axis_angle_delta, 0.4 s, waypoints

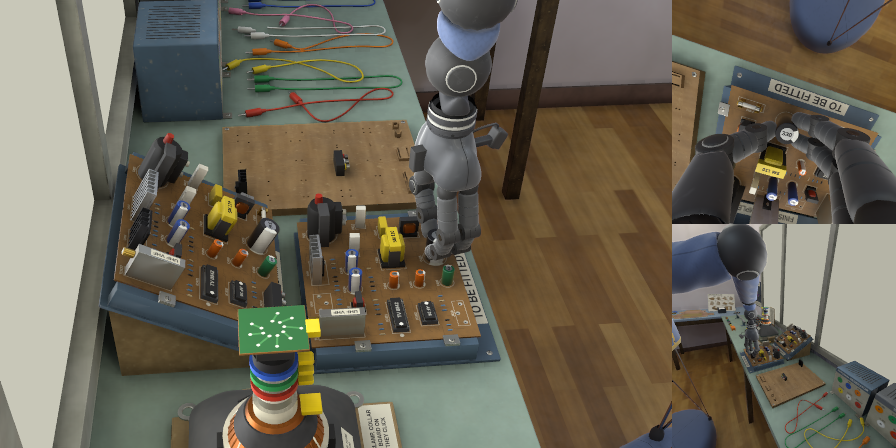R 612 34 835, 0 0 -100, -51 86 0, 17, tips 0 -19 176, 15 19 178, -15 20 178. Base. Camera 623 946 1591, 11 -76 -64, -99 -16 3

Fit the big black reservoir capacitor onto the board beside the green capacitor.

position: 0.0 0.0 -1.1; rotation: 0.79 0.61 -0.09 0.1; gripper: 0.1; thumb: 0.0 2.7 -1.4; index: 0.0 -2.3 -1.0; middle: 0.0 -2.2 -0.9
base: 0.0 0.0 0.0
